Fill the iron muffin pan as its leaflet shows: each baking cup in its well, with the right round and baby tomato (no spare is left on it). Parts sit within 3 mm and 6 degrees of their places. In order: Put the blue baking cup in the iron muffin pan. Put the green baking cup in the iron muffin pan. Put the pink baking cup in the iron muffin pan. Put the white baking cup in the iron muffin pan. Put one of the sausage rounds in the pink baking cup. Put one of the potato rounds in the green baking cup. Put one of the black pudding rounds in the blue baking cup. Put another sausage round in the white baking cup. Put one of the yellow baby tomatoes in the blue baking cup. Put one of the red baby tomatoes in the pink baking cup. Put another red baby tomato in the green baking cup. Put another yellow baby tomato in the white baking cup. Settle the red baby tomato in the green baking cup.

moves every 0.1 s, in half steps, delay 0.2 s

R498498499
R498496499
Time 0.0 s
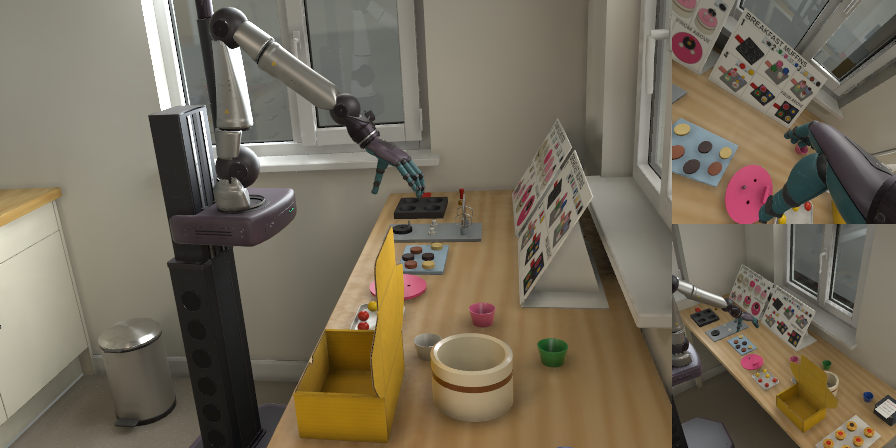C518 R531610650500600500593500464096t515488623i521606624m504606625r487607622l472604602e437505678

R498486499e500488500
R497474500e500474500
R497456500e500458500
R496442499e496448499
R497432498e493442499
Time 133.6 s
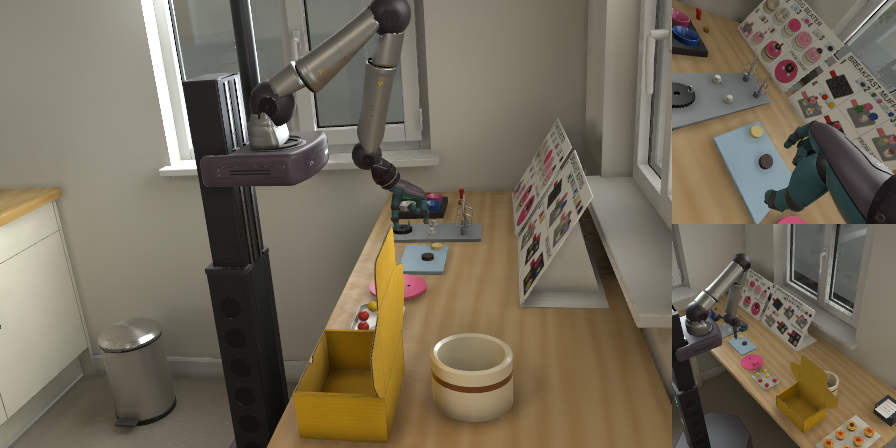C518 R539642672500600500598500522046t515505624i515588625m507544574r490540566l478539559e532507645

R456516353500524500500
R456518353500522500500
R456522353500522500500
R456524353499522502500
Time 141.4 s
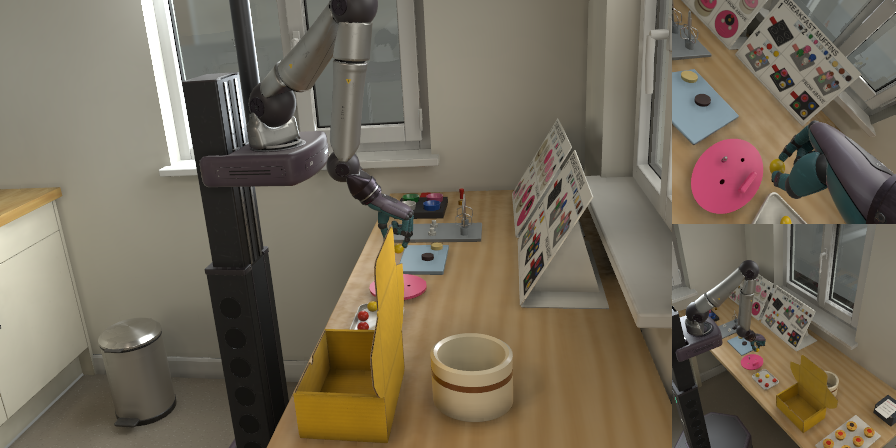C518 R529635632500600500600500502007t515531625i515562626m507544568r490541561l479540555e514497622

R534486647500474500500
R535490648501474498500
R535492648501472498500
R535496648501472498500
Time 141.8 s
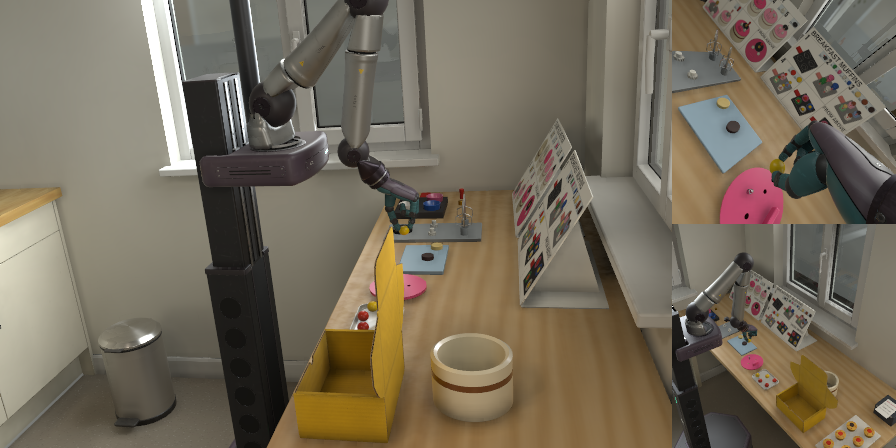C518 R536633658500600500598500518007t515531625i515562626m507544568r490541561l479540555e521495639

R534498647500470500500
R534500647500470500500
R534502647500470500500
R537504647501470498500
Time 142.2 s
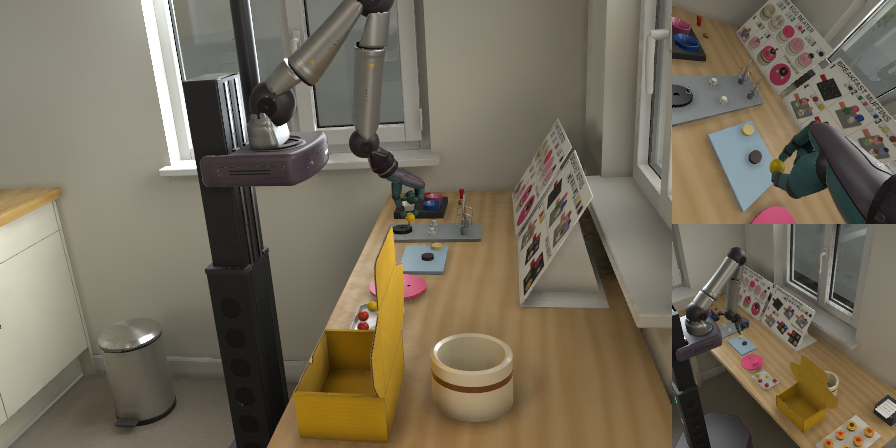C518 R541633678500600500595500531007t515531625i515562626m507544568r490541561l479540555e525495656

R537506647501470498500
R535508645500470500500
R534510647500470500500
R534512647500472500500
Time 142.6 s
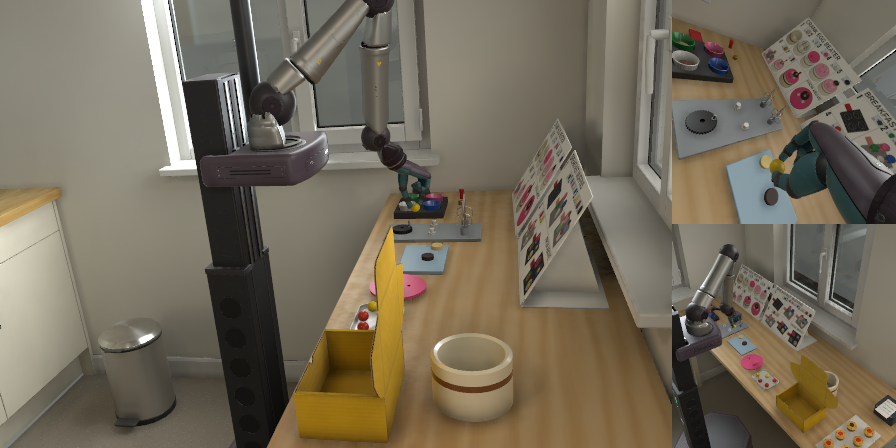C518 R548634704500600500588500548007t515531625i515562626m507544568r490541561l479540555e526496670

R535514645501472498500
R535514645503472500500
R535516645503472500500
R534520644501474498500
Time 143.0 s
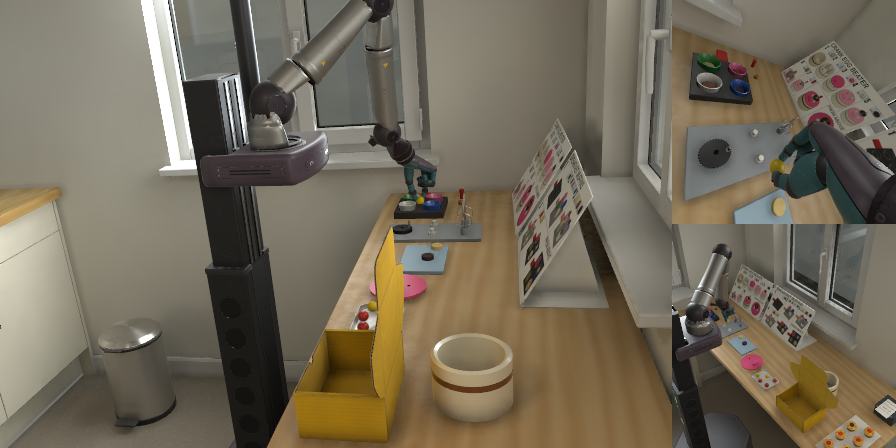C518 R553636724500600500581500559007t515531625i515562626m507544568r490541561l479540555e526499683

R535522643501474498500
R535526643501474498500
R535528643500476500500
R535534640500478500500
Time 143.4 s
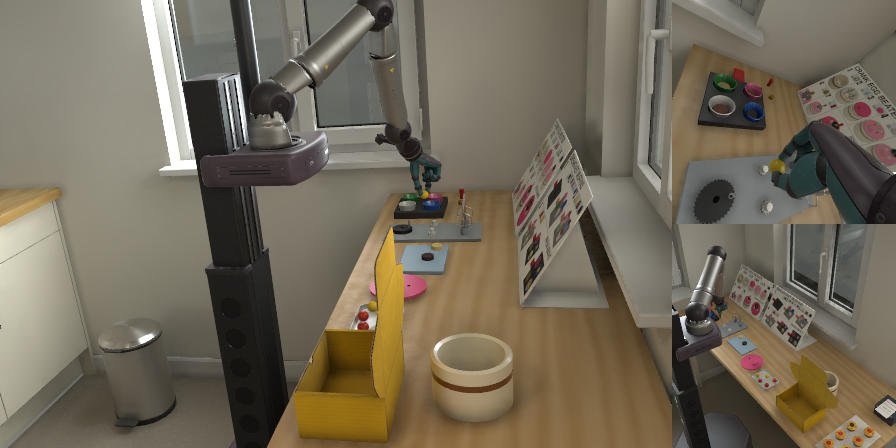C518 R559640746500600500571500570007t515531625i515562626m507544568r490541561l479540555e527506695

R533538636500480500500
R530540623501482498500
R525542607501484498500
R520538585
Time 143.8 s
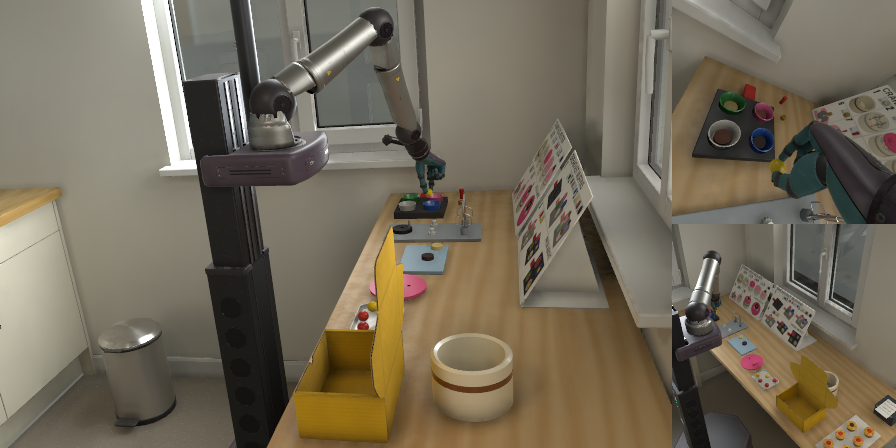C518 R565646768499600500563501578007t515531625i515562626m507544568r490541561l479540555e527518707

R514534562501492498500
R509522537
hold
hold
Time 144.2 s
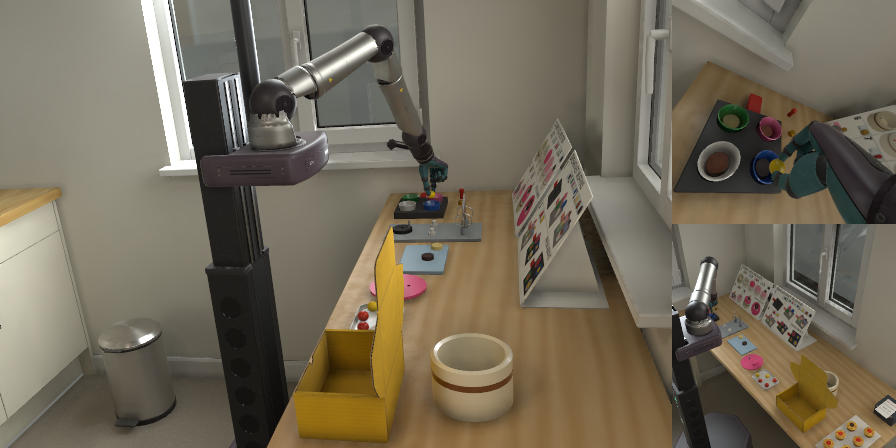C518 R568652780500600500558501581007t515531625i515562626m507544568r490541561l479540555e527527713

hold
hold
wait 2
R497498498
hold
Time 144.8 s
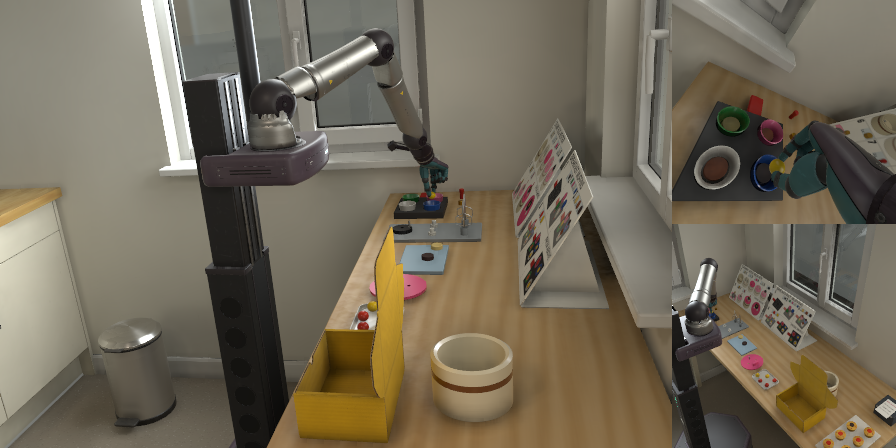C518 R568652780500600500558500581007t515531625i515562626m507544568r490541561l479540555e527528713

R498498496
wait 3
R497516498
R497534498
R497546498
R497542498
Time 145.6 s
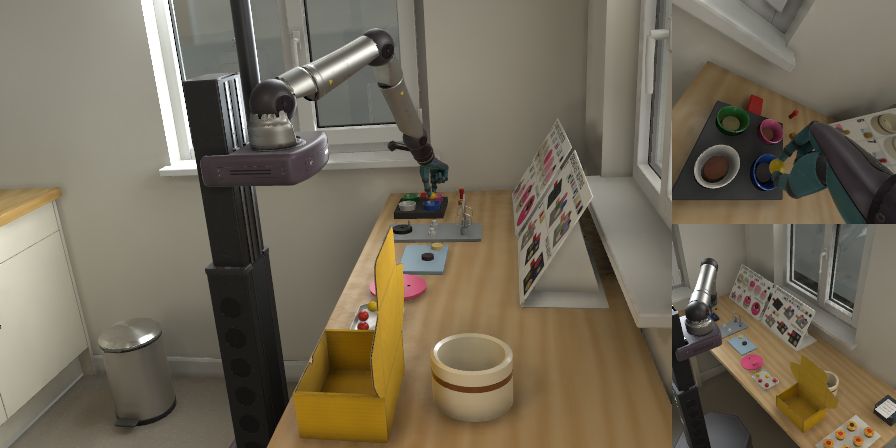C518 R568654780500600500558500581007t515531625i515562626m507544568r490541561l479540555e528530713

R496530499
hold
hold
hold
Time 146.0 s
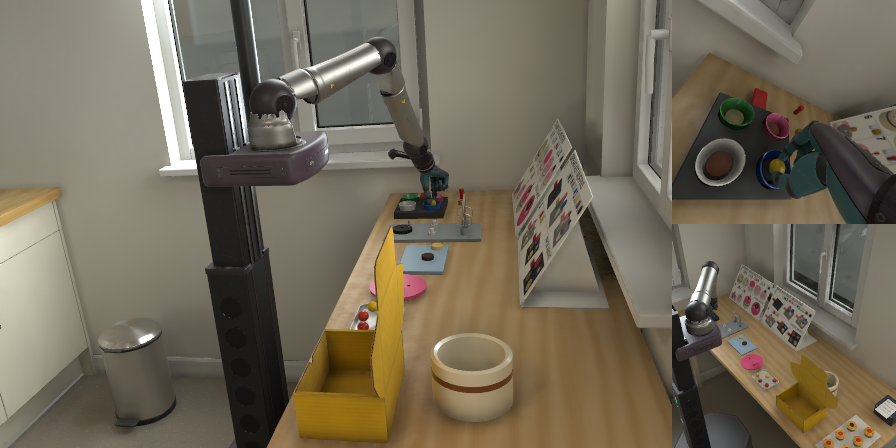C518 R568660780500600500558500581007t515531625i515562626m507544568r490541561l479540555e529535714

R498498499
hold
Rt501504499i501496499
Rt500502500i500499500
Rt500499500i500501500
Rt500497500i500503500
Rt500496500i500503500
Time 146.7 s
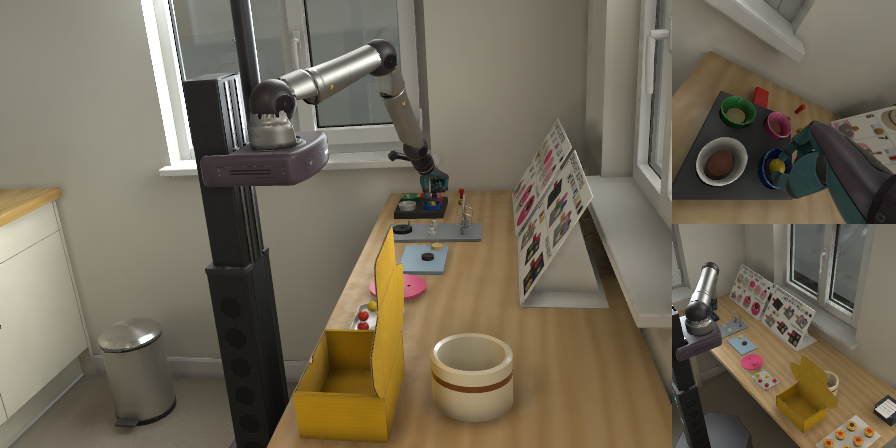C518 R568660780500600500558500581008t515530625i515563626m507544568r490541561l479540555e529535714

Rt500498500i499503500m500500502r500500502l500500501
hold
Rt500499500i499503500
R498496499
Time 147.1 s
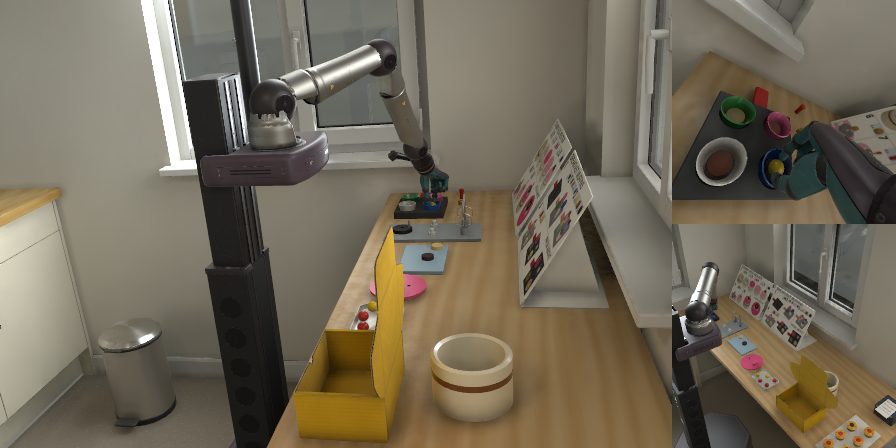C518 R568660780500600500558500581010t515529625i515564626m507544570r490541562l479540556e529535714

R499480502t500498500i500503500
R501464508500496500500i500504500
R507456533500484500500t500499500i500502500l500500501
R514460560500472500500t500501500i500499500m500500502r500500502
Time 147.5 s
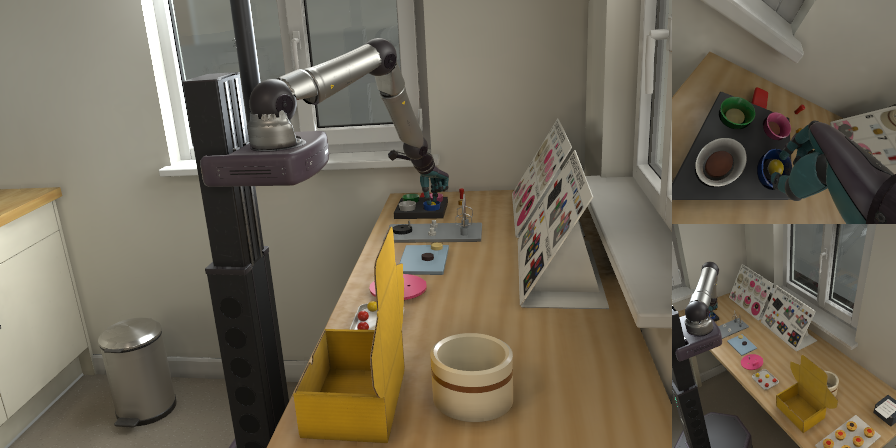C518 R568658780500600500558500581013t515527625i515567626m507544570r490541563l478540556e528533714

R522470579500464500500i500497500l500500502
R524484583500464500500m500500502r500500502
R522494571500470500500t500501500m499500502
R518502555500480500500r500499501
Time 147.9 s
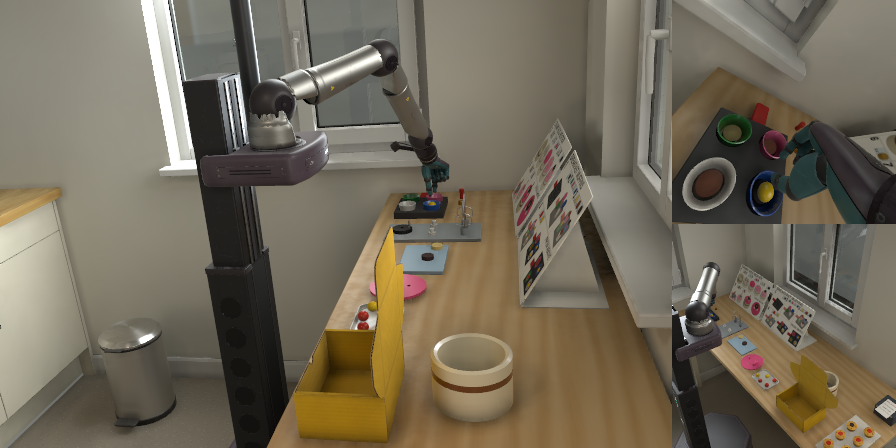C518 R572654793500600500542501591011t515528625i515565626m507543572r490541565l478540558e530538712

R511504534l501499501
Rm500500501
hold
hold
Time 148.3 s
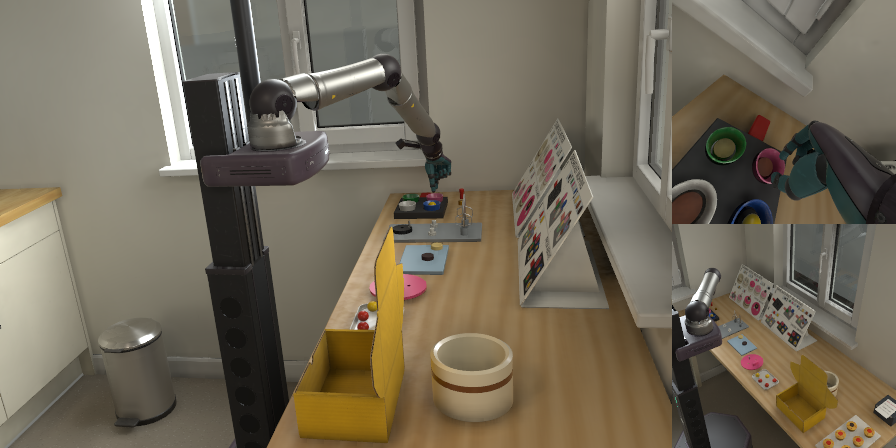C518 R574654798500600499536501593011t515529625i515565626m506543574r490540566l479539559e530546713

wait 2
Rt500506500i501493500
hold
Rt500506500i501493500
Rt500503499i500496499
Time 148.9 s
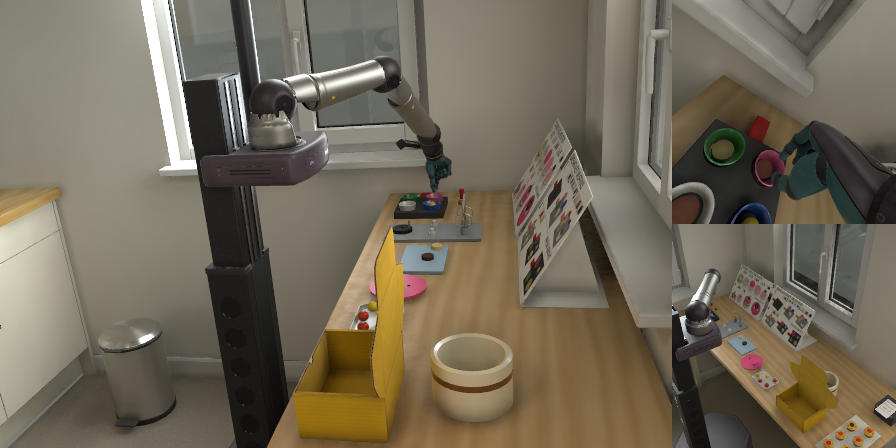C518 R574654799500600499536501593006t515532625i516562626m506543574r490540566l479539559e530546713

Rt500505498i500494498m500500498r500501498l500500499
Rt500502500i500499500m500501500r499500500l500500501
R492510501m500500501r500500501l500500501
R486532504m500500501
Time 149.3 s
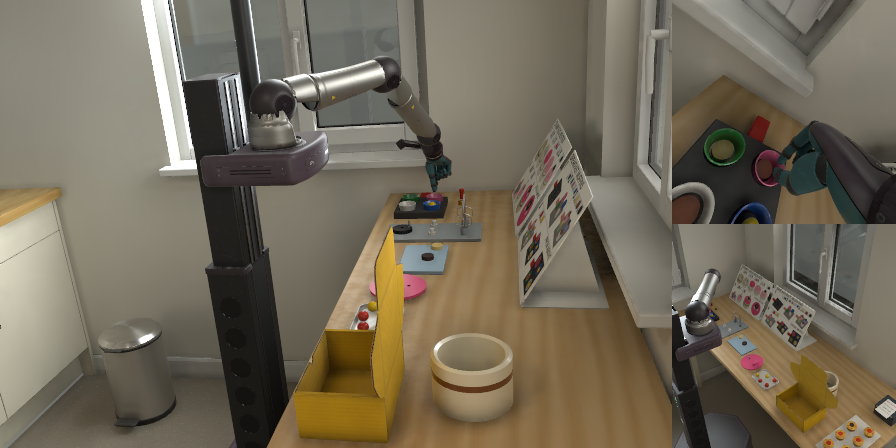C518 R574654798500600500536501593000t515538624i516554625m506543573r490540565l479539559e530546713

R482550506
R486558504
R493546502
hold
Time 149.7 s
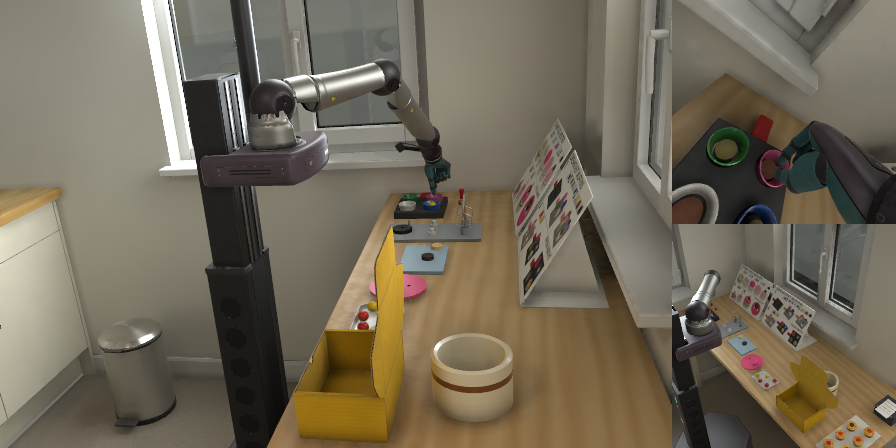C518 R572661800500600499536501593000t515538625i516556626m506544574r490540566l479539560e530552715

R498512499
hold
R500502497
R500502497
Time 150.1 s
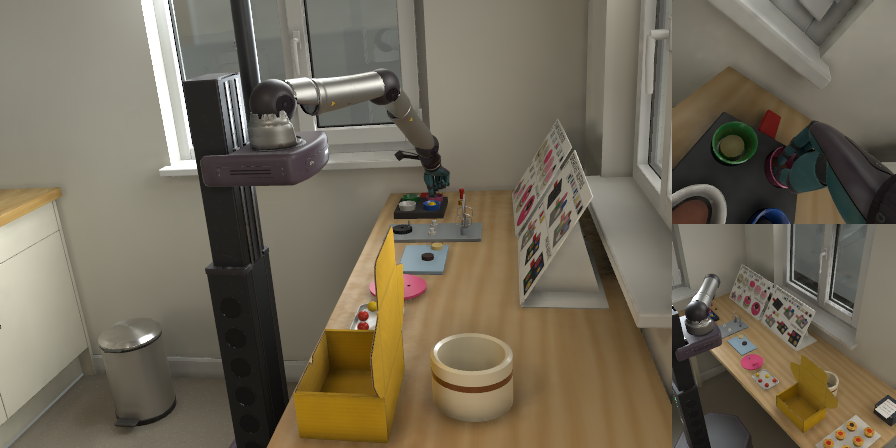C518 R572664800500600500536500593000t515538625i516555626m506544574r490540566l479539560e529555715

R501502496i500502500
R501502496i499502500
R501502496
Rt499499500i499502500
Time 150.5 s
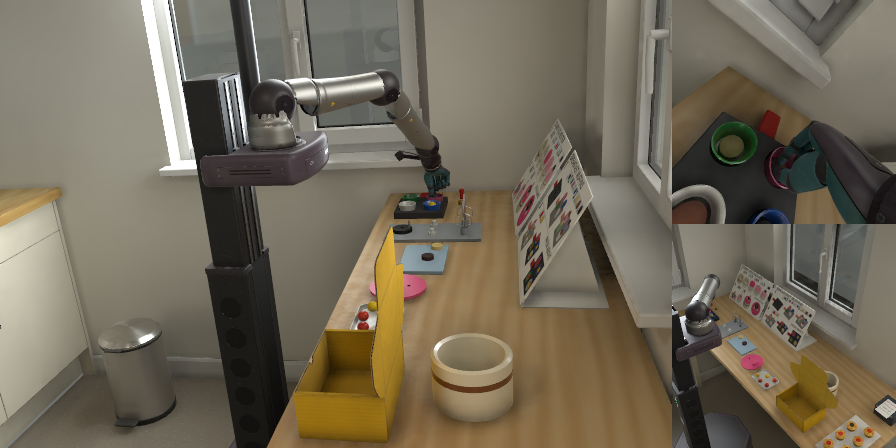C518 R572664800500600500536500593000t516538625i517555625m506544574r490540566l479539560e529556715

R501502496
hold
hold
R500502497t498499500i499502501
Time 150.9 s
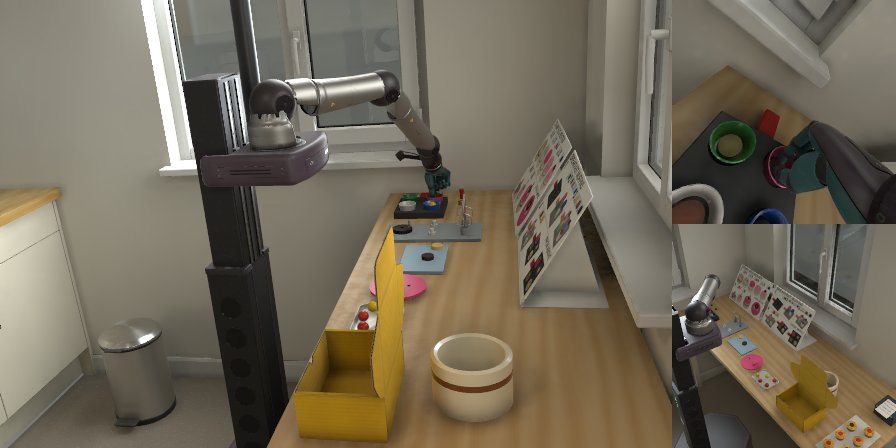C518 R573664800500600500536500593000t516538624i516556625m506544574r490540566l479539560e529556715

hold
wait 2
R498480496t499493500i498509501
R496456492t500491500i498511500
R491430473501504498500i498510500
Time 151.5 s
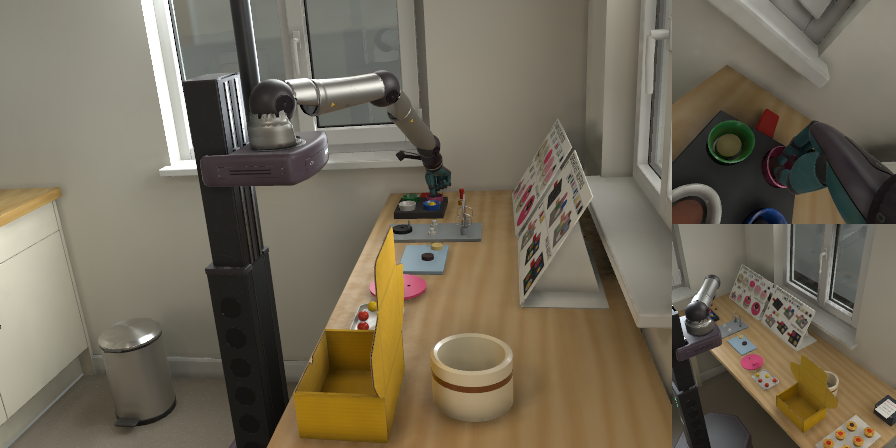C518 R573664800500600500536500593000t514537624i516556625m506544574r490540566l479539560e530556715

R484416444501510498500t501496500i499504500
R474420408500518500500t501500500i500499500
R466434379500522500500i501497500
R463448361499526502500t500501500
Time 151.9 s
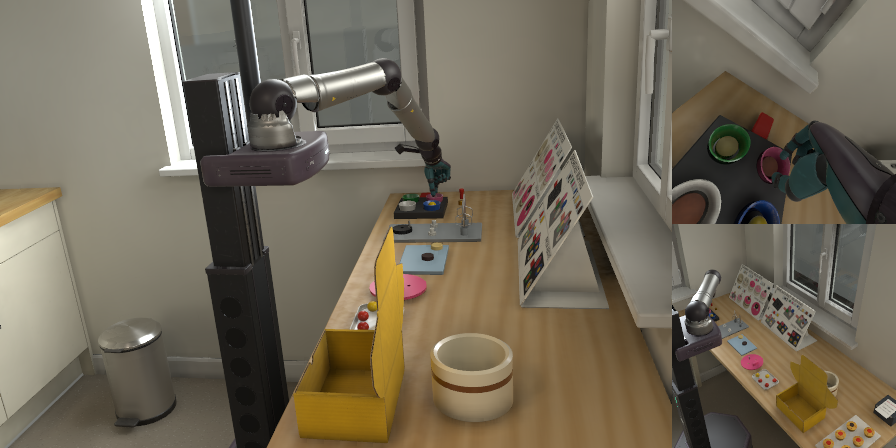C518 R572654795500600500538500592011t515529624i515566626m506544574r490540566l479539560e531539711

R462460352499528502500t500501500
R459468350499532502500
R458474347499532502500
R458478347500534500500e492428445
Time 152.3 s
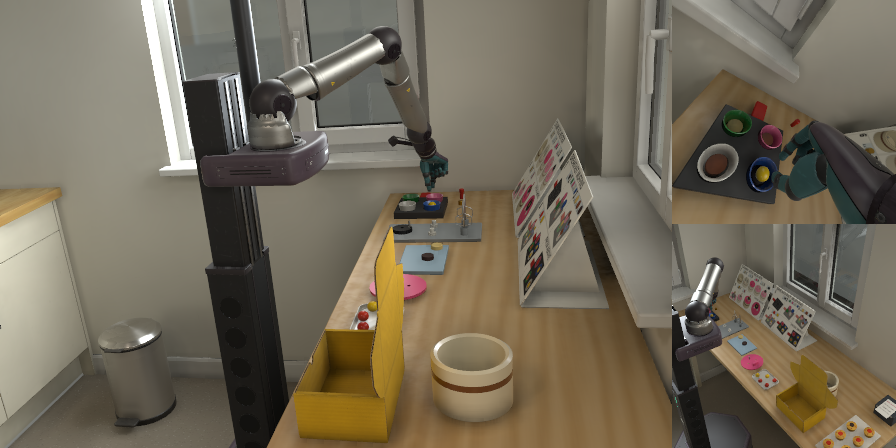C518 R566646772500600500553500585008t515530624i516563626m506544574r490540566l479539560e531521702

R458480347500536500500i499500500e495438442
R457484348499538502500e495446442
R458486347497538500500
R460490348497540500500
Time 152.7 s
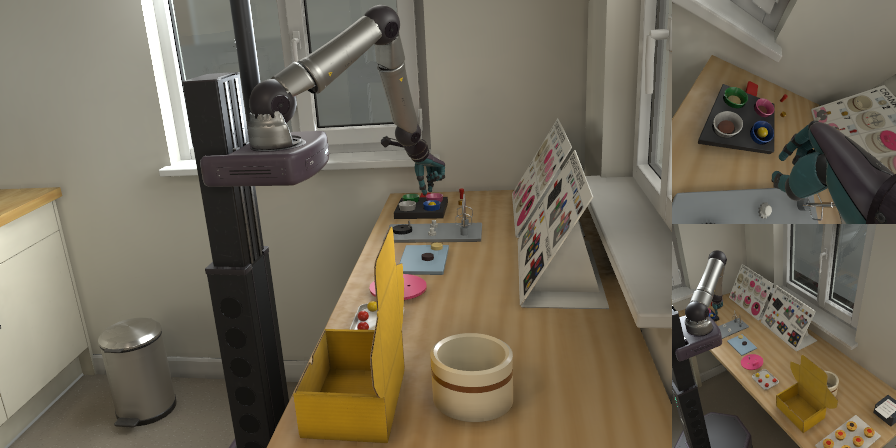C518 R560643748500600501568499573008t515530624i515564626m506544574r490540566l479539560e530510693

R460490348498540499500
R458492347500540500500
R457494348500540500500
R457496348499542502500
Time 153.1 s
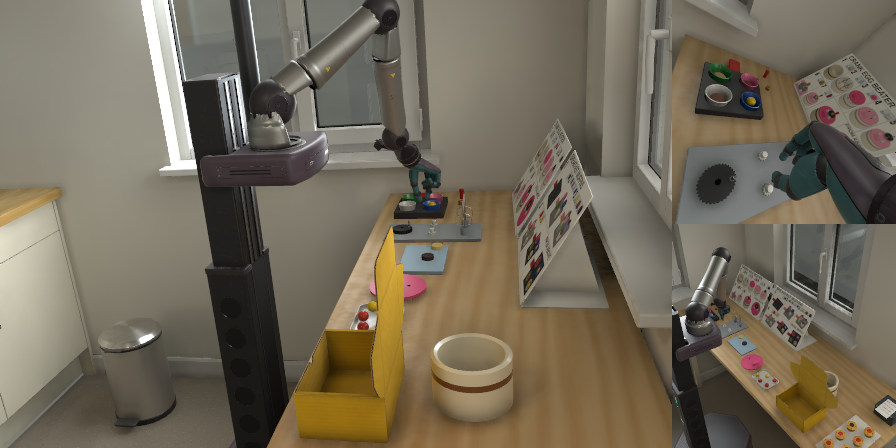C518 R555641728500600500581500559008t515530624i515564626m506544574r490540566l479539560e530505683

R457496348499542502500
R457498348499544502500
R457500348500544500500
R457500348500544500500
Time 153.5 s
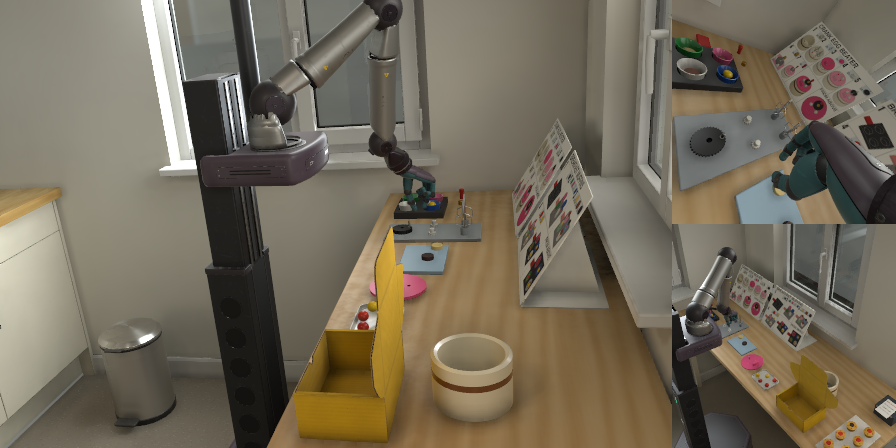C518 R549641704500600500592500540008t515530624i515564626m506544574r490540566l479539560e531503672

R458502347500542500500
R459502350500542500500
R457504348500542500500
R459506350500542500500
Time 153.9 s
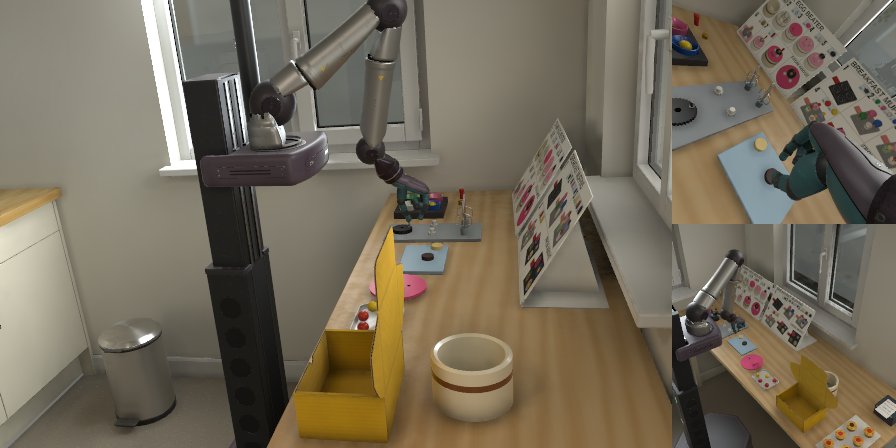C518 R543641680500600500598500517008t515530624i515564626m506544574r490540566l479539560e533505658

R457508348500542500500
R457510348500542500500
R457510348498542499500
R457510348497540500500
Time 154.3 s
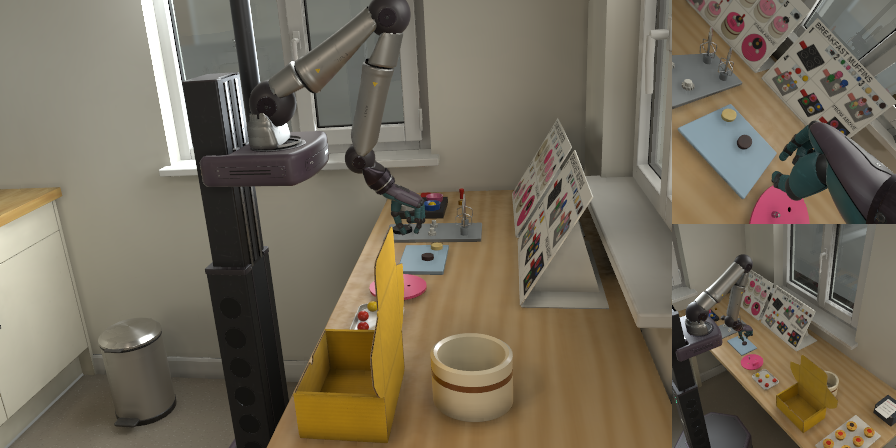C518 R536642657500600501600500495008t515530624i515564626m506544574r490540566l479539560e531507642

R459512350499538502500
R459514350500536500500
R459518350500536500500
R457520348500534500500
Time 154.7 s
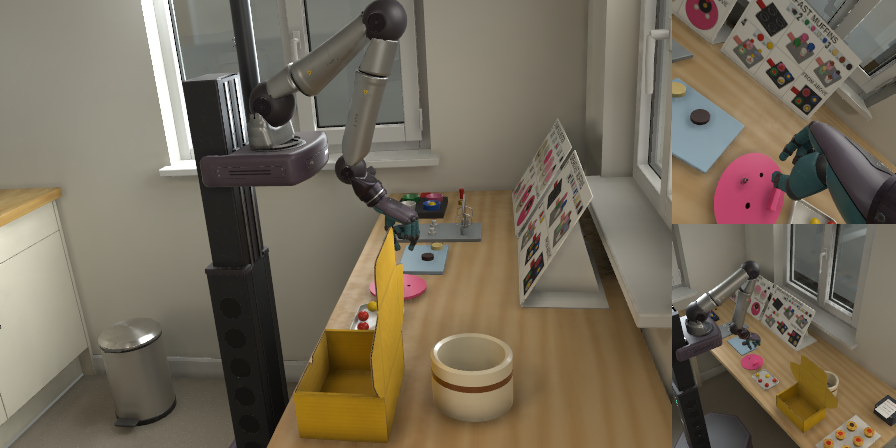C518 R530644631500600500596500471008t515530624i515564626m506544574r490540566l479539560e526509626

R459522350500534500500
R457524351500532500500
R459528355499530502500
R460532366497526500500
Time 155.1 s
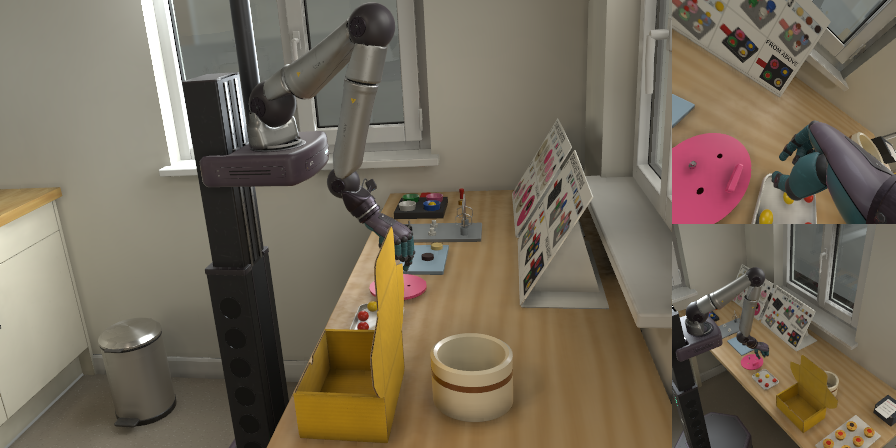C518 R525647610500600501590500456008t515530624i515564626m506544574r490540566l479539560e517511612

R466532381497520500500
R472532406498516499500
R480528428
R486520456500506500500
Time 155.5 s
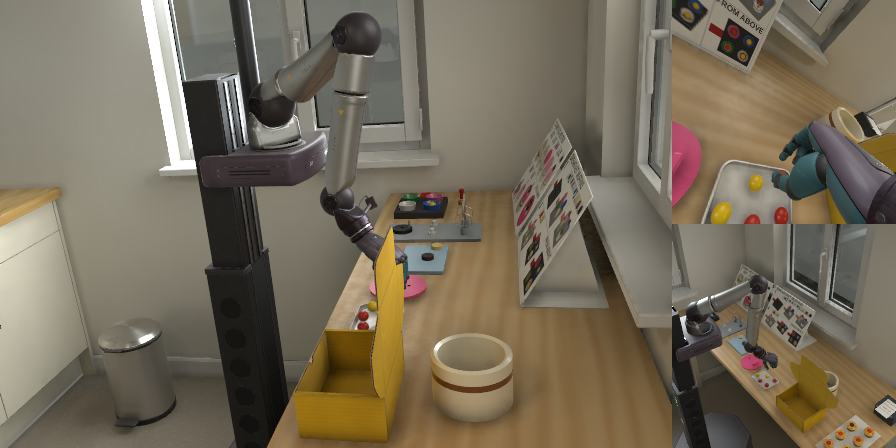C518 R519652590500600500583500445008t515530624i515564626m506544574r490540566l479539560e510515602

hold
hold
hold
hold
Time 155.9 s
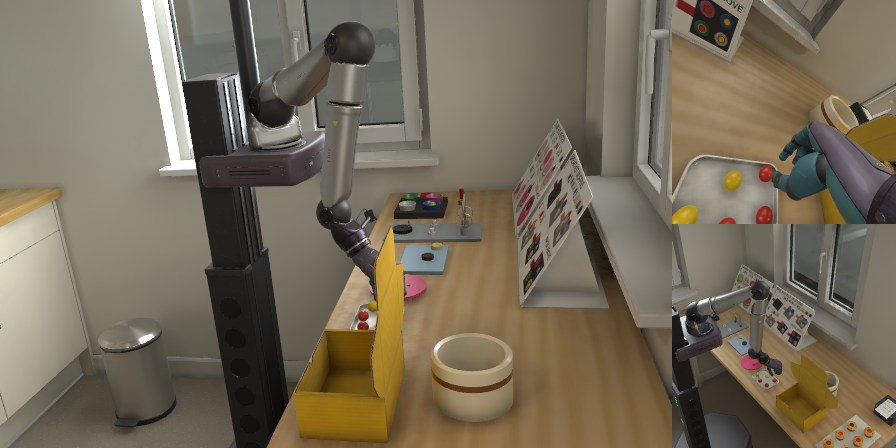C518 R517655582500600500581500442008t515530624i515564626m506544574r490540566l479539560e508518599

hold
hold
hold
R499500504
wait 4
